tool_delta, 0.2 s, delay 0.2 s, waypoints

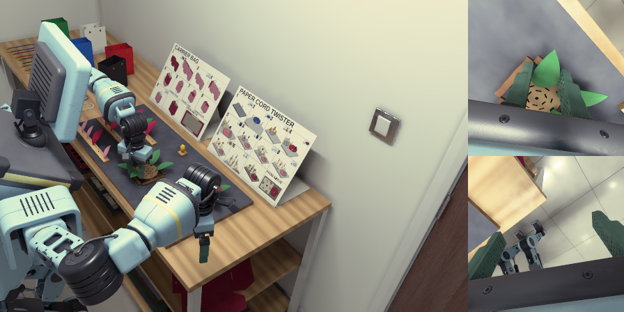R -20 854 739, 0 100 0, 25 0 -97, 110. L -269 992 1157, -2 100 -1, -93 -2 37, 33. Base. Camera 1062, 5 61 79, 100 -9 0

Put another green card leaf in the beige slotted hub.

R499500500500500499500 L501500505499500500499 B500500500
